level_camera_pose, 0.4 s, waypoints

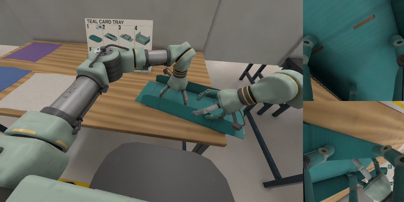R 208 401 310, -57 77 28, -69 -64 33, 81, tips 0 -49 147, 42 24 147, -41 24 147. L 121 464 434, 0 100 0, 42 0 91, 142, tips 0 82 147, 71 -41 146, -71 -41 146. Base. Head 10 48. Camera 1278, 0 75 66, 100 0 0
R552600328443577528431436533081t500500500i500500500m500500500 L530616358500600500542500591142t500500500i500500500m500500500 B500500500 E500500

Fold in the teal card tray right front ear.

R549598319442577528431436533083t500496500 L530619358500600500543500590133t500497501i495506503m507502502
